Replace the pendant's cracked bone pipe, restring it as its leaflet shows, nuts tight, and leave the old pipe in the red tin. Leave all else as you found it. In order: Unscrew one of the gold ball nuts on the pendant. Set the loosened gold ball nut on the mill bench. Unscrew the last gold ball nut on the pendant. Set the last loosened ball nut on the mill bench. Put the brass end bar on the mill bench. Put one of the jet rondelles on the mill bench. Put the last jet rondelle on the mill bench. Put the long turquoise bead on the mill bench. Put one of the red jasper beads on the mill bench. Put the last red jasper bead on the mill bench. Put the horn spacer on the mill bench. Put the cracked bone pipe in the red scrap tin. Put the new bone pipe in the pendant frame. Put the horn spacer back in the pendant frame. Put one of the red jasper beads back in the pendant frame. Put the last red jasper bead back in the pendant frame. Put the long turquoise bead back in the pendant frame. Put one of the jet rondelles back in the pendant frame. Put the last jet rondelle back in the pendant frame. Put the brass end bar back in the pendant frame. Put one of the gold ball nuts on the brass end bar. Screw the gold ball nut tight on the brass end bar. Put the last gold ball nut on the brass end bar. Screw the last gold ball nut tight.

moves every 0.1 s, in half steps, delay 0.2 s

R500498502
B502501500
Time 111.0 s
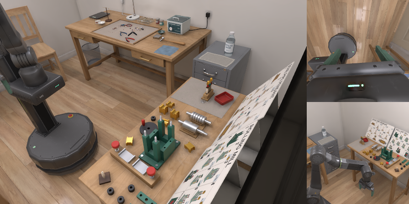C540 R314642433500600500452500412110e301540514

B508503500
R502500502 B516505500
B525507500
B533510499
B539512499
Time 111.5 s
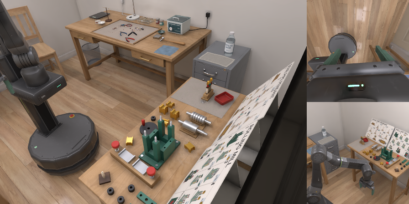C540 R321642432500600500452500412110e308540513

B545514500
B551516500
B557517499
B560518499
B563520499
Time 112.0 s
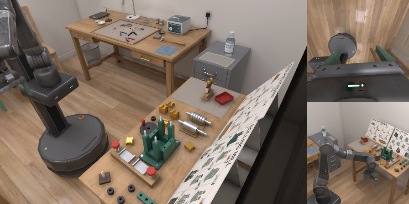C540 R344642427500600500452500413110e328540509

B565521499
B567520499
B567520499
B565520499
B563520499
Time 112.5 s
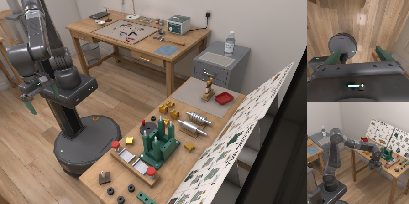C540 R380642419500600500451500413110e364540501

B560519500
B557517500
B552516499
B546514499
B539512499
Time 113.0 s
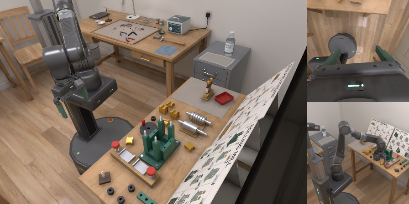C540 R417642411500600500451500413110e404540492

B532510500
B525508500
B517505500
B509503500
hold
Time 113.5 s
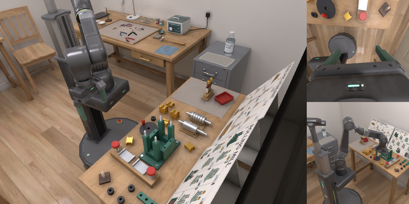C540 R433642408500600500451500413110e419540489

hold
hold
hold
hold
hold
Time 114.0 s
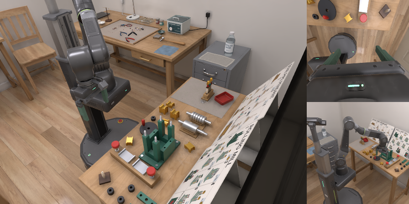C540 R434642408500600500451500413110e421540489

R509498509500502500460
R523498517500502500460
R536500528500502500460
R548500537500504500460
R561500546500504500460
R573498553500502500462
